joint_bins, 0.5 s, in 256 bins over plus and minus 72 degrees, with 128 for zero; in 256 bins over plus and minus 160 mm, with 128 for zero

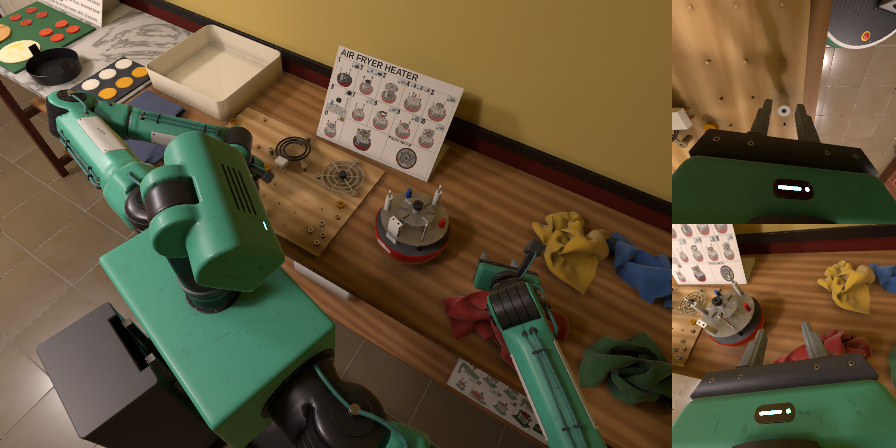R joints 70 69 -69 131 55 -51 39, 567 -215 1101, 69 42 -59, 52 -85 0, 52. L joints 88 94 -110 133 75 -74 -45, 342 431 912, 0 0 -100, -100 -6 0, 34. Torso joints 675. Base. Camera -10 -323 1887, 40 43 -81, 74 -67 1

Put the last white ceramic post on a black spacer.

128 128 128 128 128 128 128 120 127 127 127 127 127 130 128 1 128 128 128 128
